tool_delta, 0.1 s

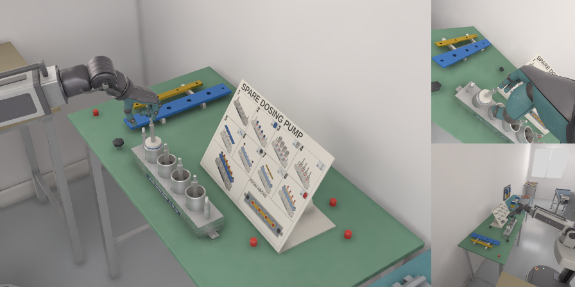R -214 1007 1373, 0 100 0, 79 0 62, 42, tips 15 19 122, 24 76 123, 6 76 123, -9 32 78, -18 33 70. Base. Camera 1220, -1 63 78, 100 1 0

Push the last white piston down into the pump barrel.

R501499509500500500501t500500500i500500500m500500500r499499500l500500501 B500500500
